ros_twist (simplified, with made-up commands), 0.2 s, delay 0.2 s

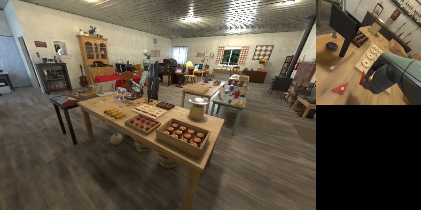R 632 273 139, 0 -1 -100, -5 100 -1, 0, tips 19 41 149, 22 67 150, 8 53 80, -13 50 71. Base. Camera 1933 1595 756, -76 -53 -38, -59 81 3

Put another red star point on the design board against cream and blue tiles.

twist: {linear: {x: -0.036, y: -0.095, z: -0.007}, angular: {x: 0.01, y: 0.01, z: -0.70}}
gripper: {position: 0.000}
thumb: {thumb_x: 0.000, thumb_y: 0.000, thumb_z: 0.000}
index: {index_x: 0.000, index_y: 0.000, index_z: 0.000}
middle: {middle_x: 0.000, middle_y: 0.000, middle_z: 0.000}
ring: {ring_x: 0.000, ring_y: 0.000, ring_z: 0.000}
cmd_vel: {linear: {x: 0.000, y: 0.000}, angular: {z: 0.00}}
